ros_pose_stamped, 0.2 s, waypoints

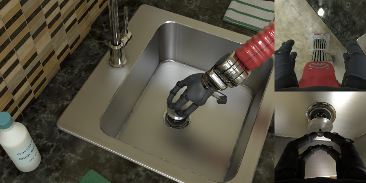R 412 -662 64, 49 -29 -82, 50 86 0, 14, tips 18 -15 146, 18 16 146, -18 6 143, -18 -6 143. L 471 -3 418, 0 0 -100, 0 -100 0, 126, tips 18 74 147, 18 -74 147, -18 -74 147, -18 74 147. Camera 706 -124 962, -18 -56 -81, -95 32 -1
right_pose: {position: {x: 0.4119, y: -0.6621, z: 0.0640}, orientation: {x: 0.249, y: 0.921, z: -0.079, w: 0.288}}
right_gripper: {position: 0.0144}
right_thumb: {thumb_x: 0.0184, thumb_y: -0.0146, thumb_z: 0.1464}
right_index: {index_x: 0.0184, index_y: 0.0158, index_z: 0.1462}
right_middle: {middle_x: -0.0184, middle_y: 0.0058, middle_z: 0.1426}
right_ring: {ring_x: -0.0184, ring_y: -0.0058, ring_z: 0.1426}
left_pose: {position: {x: 0.4713, y: -0.0028, z: 0.4175}, orientation: {x: 1.000, y: 0.000, z: 0.000, w: 0.000}}
left_gripper: {position: 0.1261}
left_thumb: {thumb_x: 0.0184, thumb_y: 0.0740, thumb_z: 0.1466}
left_index: {index_x: 0.0184, index_y: -0.0740, index_z: 0.1466}
left_middle: {middle_x: -0.0184, middle_y: -0.0740, middle_z: 0.1466}
left_ring: {ring_x: -0.0184, ring_y: 0.0741, ring_z: 0.1465}

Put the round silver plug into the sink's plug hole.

right_pose: {position: {x: 0.4121, y: -0.6607, z: 0.0536}, orientation: {x: 0.249, y: 0.921, z: -0.079, w: 0.288}}
right_gripper: {position: 0.0000}
right_thumb: {thumb_x: 0.0184, thumb_y: -0.0011, thumb_z: 0.1409}
right_index: {index_x: 0.0184, index_y: -0.0041, index_z: 0.1382}
right_middle: {middle_x: -0.0184, middle_y: -0.0027, middle_z: 0.1379}
right_ring: {ring_x: -0.0184, ring_y: 0.0027, ring_z: 0.1379}
left_pose: {position: {x: 0.4713, y: -0.0028, z: 0.4173}, orientation: {x: 1.000, y: 0.000, z: 0.000, w: 0.000}}
